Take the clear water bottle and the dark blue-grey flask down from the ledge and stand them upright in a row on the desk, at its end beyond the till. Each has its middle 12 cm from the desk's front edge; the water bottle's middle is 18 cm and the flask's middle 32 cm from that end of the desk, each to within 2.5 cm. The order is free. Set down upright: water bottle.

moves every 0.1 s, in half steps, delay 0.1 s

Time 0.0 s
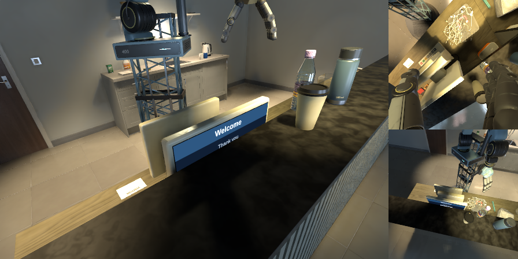C529 R550513461500600500599500487152t500408676i530590678m500590678r470590678e472373509

hold
R503504501498496496500t500503500i500497500m500497500r500497500
R507510501496490493500t500507500i500493500m500493500r500493500
R512520501493482486500t500510500i500490500m500490500r500490500
R518526500490476481500t500510499i500490499m500490499r500490499
R521532500488472477500t500509499i500490499m500490499r500490499
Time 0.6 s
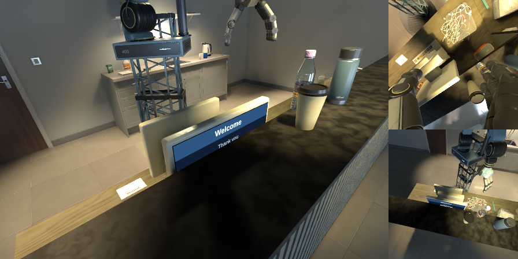C529 R552516461506600497600494495142t500416677i530581679m500581679r470581679e471373509

R523532501487472475500t500508500i500490500m500490500r500490500
R523534501485470476500t500507500i500490500m500490500r500490500
R525532500483470477500t500507500i500489500m500489500r500489500
R524534499481470476500t500507500i500495500m500495500r500495500
R521534498479472477500t500507499i500496500m500496500r500496500
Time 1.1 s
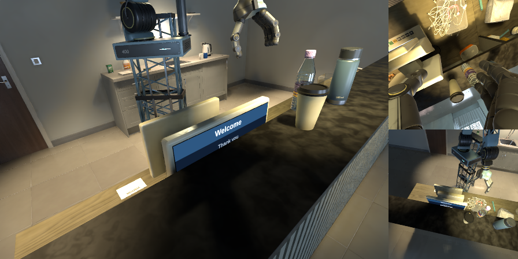C529 R558524461527596489594476522114t500427676i530565678m500565678r470565678e470373506

R519536497477472478500t500499500
R518538495477474478500t500504501i500494500m500494500r500494500
R516542492475474479500t500499500i500499500m500499500r500499500
R515542490474476480500t500504499
R512542489472478481500t500505499i500499500m500499500r500499500
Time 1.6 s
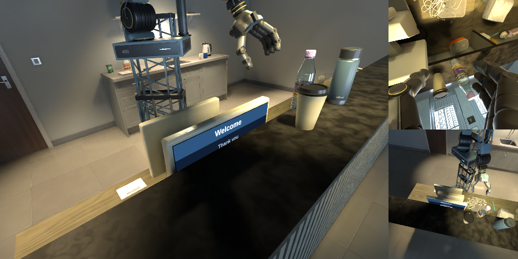C529 R564534459547586480581467549107t500431677i530561678m500561678r470561678e473376499

R513542491470478482500t500504499i500501500m500501500r500501500
R514542488467480484500t500502500
R515542485467482484500
R516542487465482485500
R518540486465484485500
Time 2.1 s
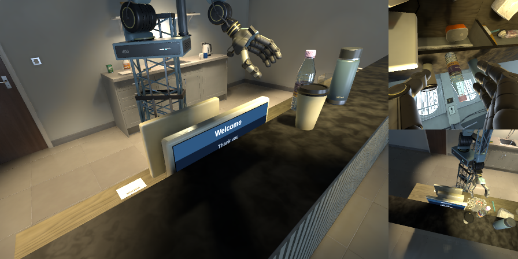C529 R568544456563571469565472570104t500435676i530562678m500562678r470562678e488384497

R521538484463486486500
R523538483463486486500e583570486
R524534485462488488500e579572488
R525528482465492489500
R524518485470494491500
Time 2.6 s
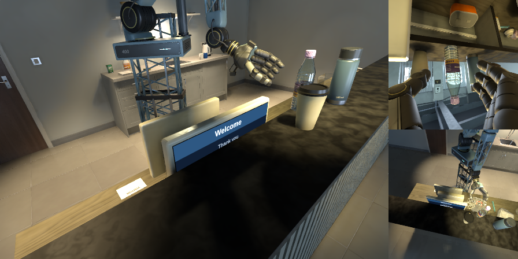C529 R574553451575550458553492585104t500435676i530562678m500562678r470562678e511403493

R519512490477494492500
R511506492486498494500
R503502496492500497500
R500498500497500499500
R499498503
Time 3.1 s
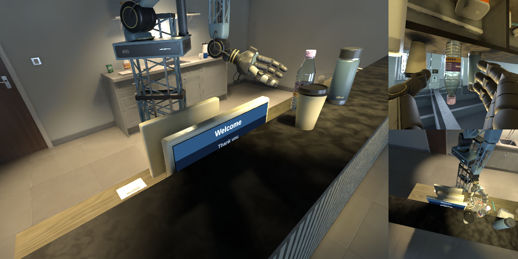C529 R577554449578542454550500586104t500435676i530562678m500562678r470562678e517410493

R500500500
R505502497t500502500i500498500m500498500r500498500
R519504490t500506500i500494500m500494500r500494500
R538504478t500509500i500491500m500491500r500491500
R557508463t500506500i500499500m500499500r500499500
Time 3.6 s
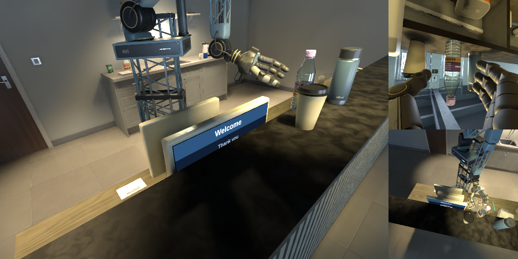C529 R580555448578542454550500586097t500438676i530559678m500559678r470559678e517410493

R567510456t500506500i500497500m500497500r500497500
R566510458t500496500i500498500m500498500r500498500
R558508465t500499500i500495500m500495500r500495500
R545506474t500502500i500495500m500495500r500495500
R531504481t500505500
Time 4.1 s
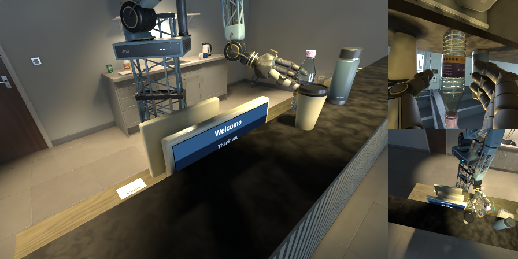C529 R595558439578542454550500586089t500441676i530553678m500553678r470553678e520415491

R515502490
Rt500504500i500498500m500498500r500498500
Rt500513499i500493500m500493500r500493500
R498498501t500501500i500499500m500499500r500499500
Rt500499500i500501500m500501500r500501500
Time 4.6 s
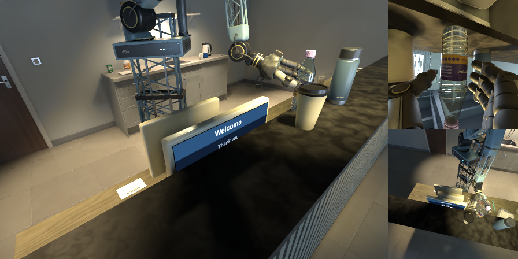C529 R598558437578542454550500586074t500450676i530548678m500548678r470548678e521417490

hold
Rt500503500i500497500m500497500r500497500
Rt500508500i500493500m500493500r500493500
Rt500511500i500490500m500490500r500490500
Rt500512500i500489500m500489500r500489500
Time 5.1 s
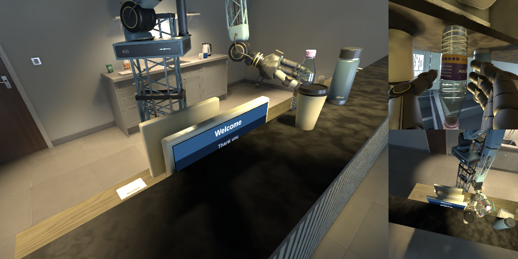C529 R599558437578542454550500586066t500454676i530544678m500544678r470544678e521417490

Rt500512500i500488500m500488500r500488500
Rt500512500i500488500m500493500r500488500
Rt500499500i500501500m500501500r500488500
Rt500505498i500499499m500498499r500500499
Rt500511497i500496498m500495498r500498498
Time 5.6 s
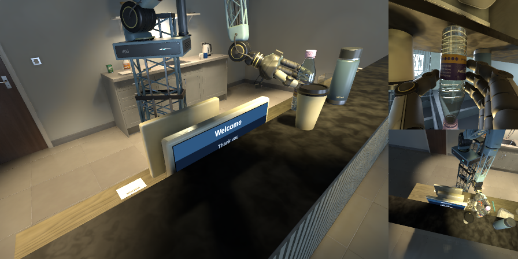C529 R598558437578542454550500586057t500458677i530537679m500538679r470533679e521417490

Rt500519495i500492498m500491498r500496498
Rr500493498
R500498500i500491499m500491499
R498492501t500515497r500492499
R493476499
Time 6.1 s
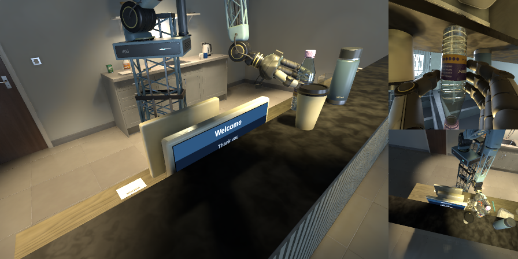C529 R599558437578542454550500586052t500462675i530536678m500537678r470534678e521417490

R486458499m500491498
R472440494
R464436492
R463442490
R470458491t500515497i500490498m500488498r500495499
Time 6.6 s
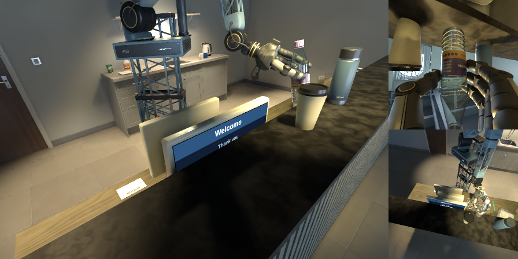C529 R592545435578542454550500586049t500464675i530535678m500537678r470529677e512405492

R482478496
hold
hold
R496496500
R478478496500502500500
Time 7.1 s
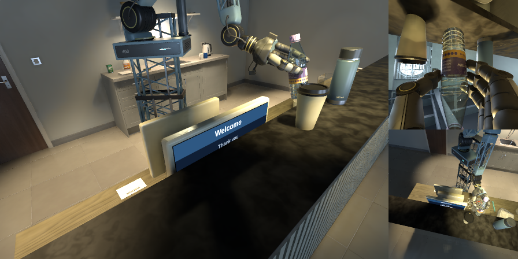C529 R590542435578542454550500586048t500465676i530535678m500536678r470529677e510403492

R456458494502506499500
R429440490503510501500
R412434488503514501500
R404434476503516501500
R402444468503516501500
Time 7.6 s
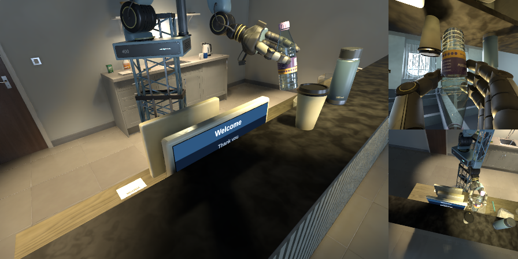C529 R575531432575543449557499582048t500465676i530535678m500536678r470529677e499392495

R401454453503516501500
R399464442503516501500
R402472434503518501500
R405480430504518503500
R406488429505516502500
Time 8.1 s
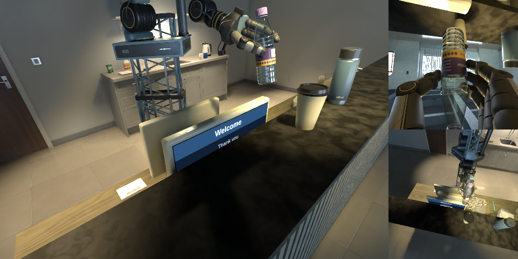C529 R551521419566545441568497573048t500465676i530535678m500536678r470529677e483382496

R405492428504516500500
R402494425503518501500i500489498m500488498r500498500
R404496429503518501500
R404500433503516501500
R398502436503516501500
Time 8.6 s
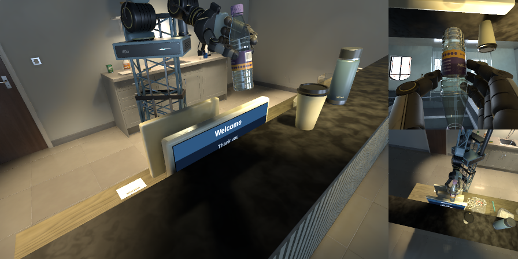C529 R527519401557548434577495563048t500465676i530535678m500536678r470529678e473379491

R394502440504518503500
R392504446504518503500
R393506450503518501500
R392508453503516501500
R389512457503516501500
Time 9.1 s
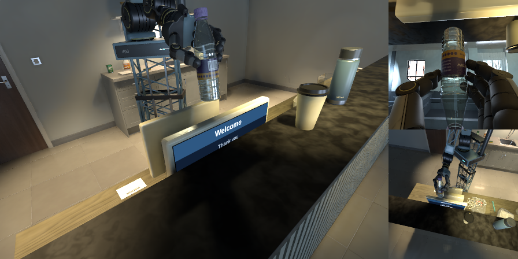C529 R500521387547551427586494551048t500465676i530535678m500536678r470529678e465379484

R386514463504516503500
R387518469504518503500
R388520471503518501500
R387528474503518501500e482518462
R387534478503516501500e484524456
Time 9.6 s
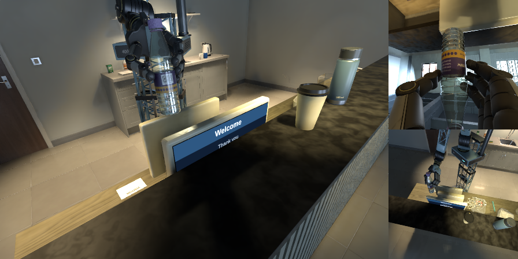C529 R472525378536553423592494539048t500465676i530535678m500536678r470529678e457381476

R390540484504516503500
R391546487504518503500
R395552490503518501500
R396560491503516501500
R400566494503516501500
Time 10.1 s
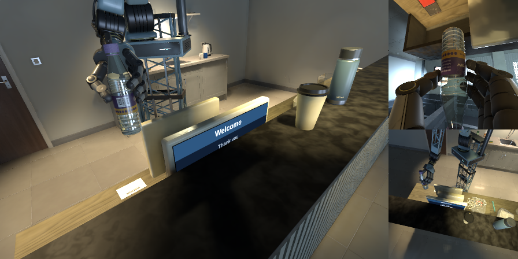C529 R445537374524556421597494525048t500465676i530535678m500536678r470529678e453389463

R403570497504518503500
R409574498504518503500
R413576498504516503500
R411582499503516501500
R412584501504518500500
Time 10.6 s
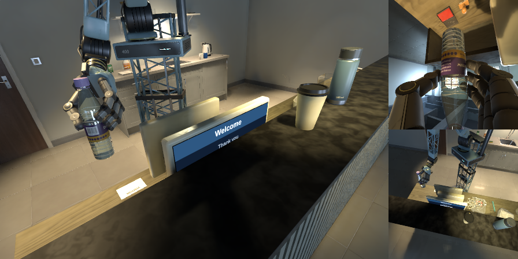C529 R421555373512558420599495512048t500465676i530535678m500536678r470529678e448404445

R417584501503518501500
R420584502504516503500
R422588503504516503500
R421590501505516502500
R422590503503518501500
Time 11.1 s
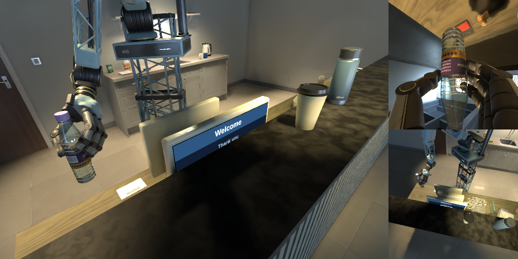C529 R400578373501561421600495497048t500465676i530535678m500536678r470529678e441424429

R424588502503518501500
R427590502504518503500
R426592501504516503500
R427594502504516503500
R427594502503516501500
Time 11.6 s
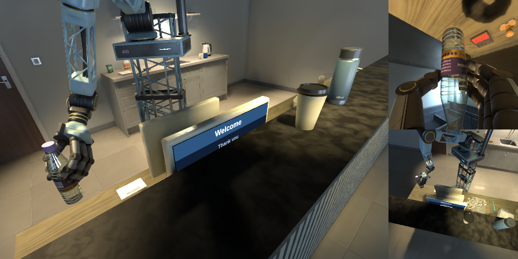C529 R381601373489563423598497483048t500465676i530535678m500536678r470529678e432447418

R433596501503512501500
R436598502503508501500
R445596502
R454588502
R471574501
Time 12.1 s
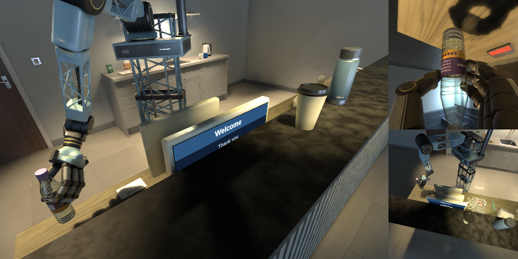C529 R364625373483564425597497476048t500465676i530535678m500536678r470529678e421472412

R485558501
R496532500
R498510501
hold
hold
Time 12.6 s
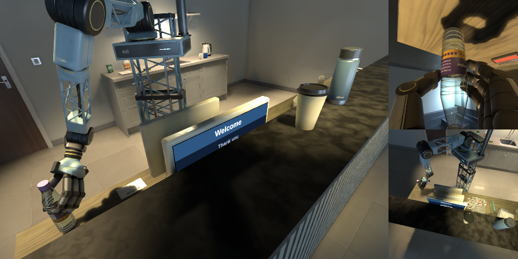C529 R361636373483564425597497476048t500465676i530535678m500536678r470528678e417485412

hold
R498514501500500496500
R497528504499500494500
R497530504
R500520500499500498500
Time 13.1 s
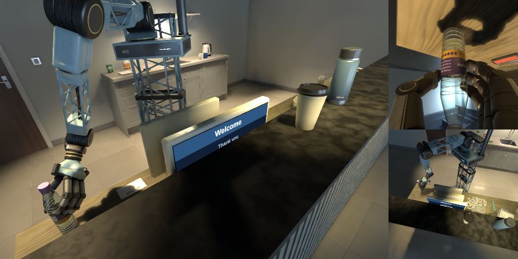C529 R361640374485564425597495476048t500465676i530535678m500536678r470528678e415488412

R502512499
R500510500
hold
hold
hold
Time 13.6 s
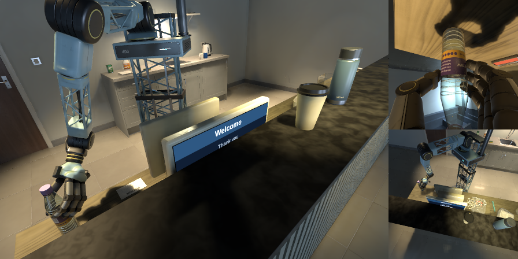C529 R361641374485564425597494476048t500465676i530535678m500536678r470528678e414490412

R500504500500500500500t500511497i500492498m500491498
R500502500t500504500i500497500m500497500r500499500
Rt500499500i500501500m500501500r500501500
hold
Rt500499500i500501500m500501500r500501500
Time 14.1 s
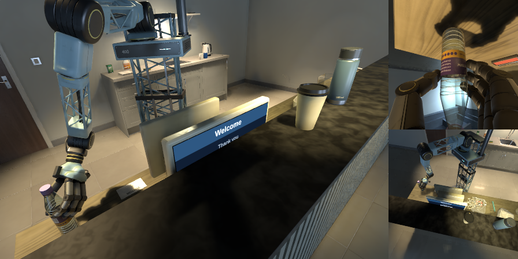C529 R361641374485564425597494476052t500462676i530536679m500538678r470529678e414490412

Rr500502500
Rt500498500i500502500m500502500r500503500
Rt500494500i500506500m500506500r500509500
Rt500489499i500510499m500511499r500514500
Rt500487499i500511499m500511499r500515500
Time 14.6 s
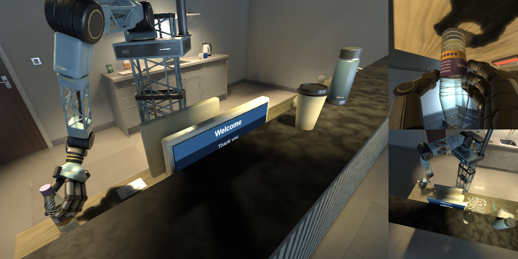C529 R361642373485564425597494476060t500459676i530540679m500542678r470535678e414490412

Rt500488500i500511500m500511500r500514500
Rt500489500i500510500m500510500r500513500
R500500504t500489500i500511500m500511500r500512500
R502498508t500488500i500511500m500511500r500512500
R507492521t500488500i500511500m500512500r500512500
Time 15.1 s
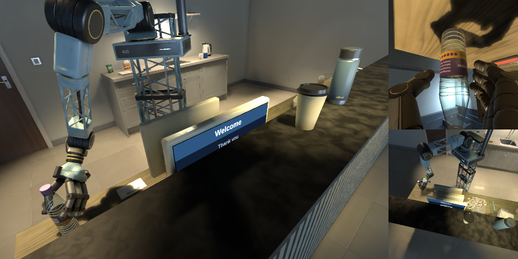C529 R361642374485564425597494476093t500442676i530557678m500559678r470556678e414490412

R512480536t500490500i500509500m500509500r500510500
R523462556m500505500
R534444565m500501500
R546426566500498500500e521434500
R553414558498496501500m500499500e526424502
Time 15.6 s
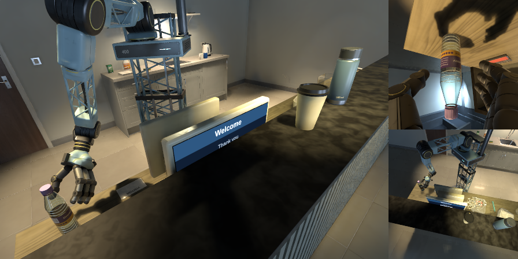C529 R367633386485564425597494475114t500431676i530567678m500568678r470567678e417485412

R557406544497492499500e534420505
R562402533496488497500e536418508
R563398517495484498500
R566398506495482498500
R566400492495482498500
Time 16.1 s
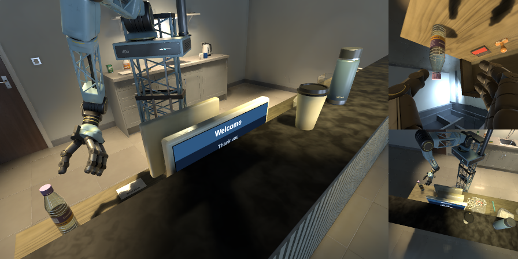C529 R381609395492562422599493484114t500431676i530567678m500568678r470567678e425464413

R569400484495482498500
R568402475495482498500
R568404471495482498500
R568406466495482498500
R570408465495484498500
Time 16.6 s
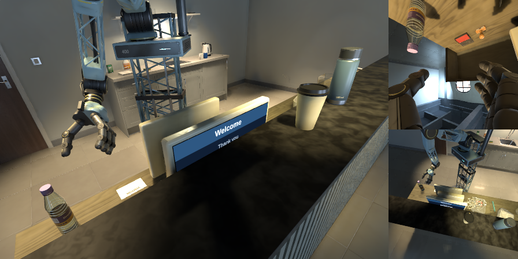C529 R399584390504559419600492499114t500431676i530567678m500568678r470567678e436440421

R574412465496484497500
R578414463496482497500
R582418466495482498500
R585422469495482498500
R592430474495482498500
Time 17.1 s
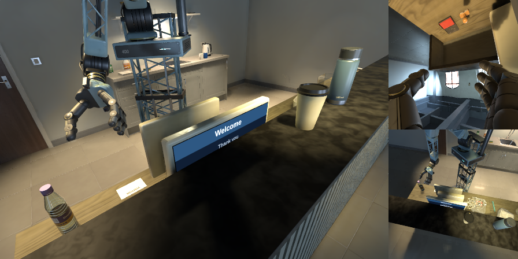C529 R418563381517556419599491514114t500431676i530567678m500568678r470567678e446417434

R599436477496482497500
R605444485496484497500
R610452490495484498500
R614464499495482498500
R617472504495482498500
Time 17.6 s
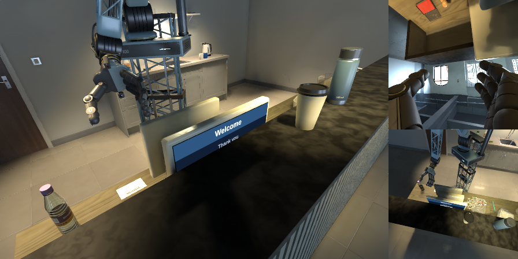C529 R448548377530552420595490530114t500431676i530567678m500568678r470567678e457401450

R617480511496484497500
R618484517495484498500
R618490522495482498500
R617494524495482498500
R615496530496482497500
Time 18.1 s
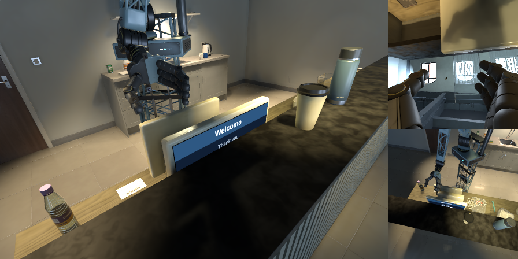C529 R477544381542549424590491544114t500431676i530567678m500568678r470567678e468398457

R615498534496482497500
R614500540497482499500
R613502542496482500500e554506526
R609500549495484498500e553508528
R608502554495484498500e551508528
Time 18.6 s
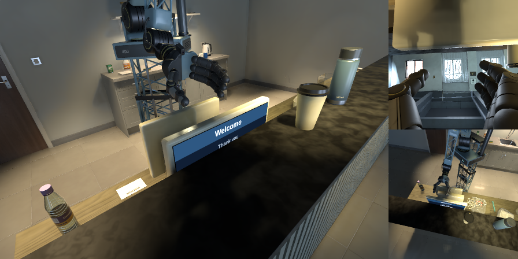C529 R503544390552546429583492556114t500431676i530567678m500568678r470567678e477399463

R603500559496482497500e544506529
R601500562496482497500e544506529
R598500566496482497500
R598500570495484498500
R596498571495482498500
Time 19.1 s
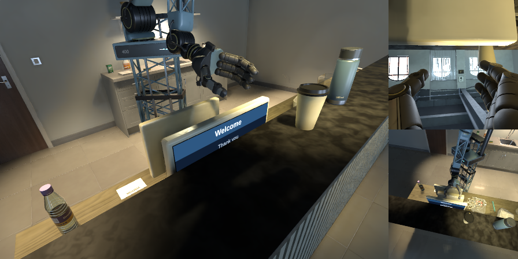C529 R529544405563543435574493567114t500431676i530567678m500568678r470567678e489400470

R595498577495482498500
R592498576496482497500
R593500578496482497500
R594502575496484497500
R594504575495484498500
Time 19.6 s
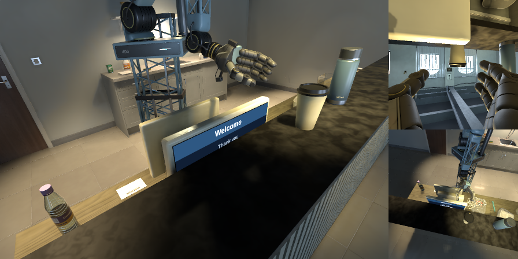C529 R553544424573540444563495577114t500431676i530567678m500568678r470567678e499401479

R595506572496482500500
R595508570497482499500
R598510566496482497500
R601512562496482497500
R603514559495482498500
